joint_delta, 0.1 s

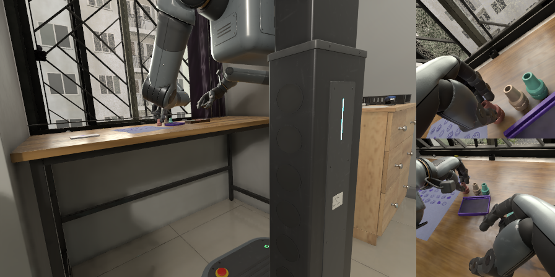R joints 22 47 -29 111 72 -57 43, 545 -85 853, -31 64 -71, 95 25 -19, 28, tips 17 16 124, 26 77 125, 6 44 75, -13 40 67. L joints 31 13 -37 75 -22 -64 67, 707 111 799, 31 11 -94, -91 -26 -33, 13, tips 17 -33 124, 25 -61 125, 6 -63 125, -13 -40 67. Torso joints 603. Base. Camera -379 471 854, 84 -52 -16, -53 -85 -5

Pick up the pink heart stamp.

R500499500499500500499499t500500500i500500500m500500500r500500500 L499500500498500503501487t500495500i499505500m500504500r500500499 B500500500
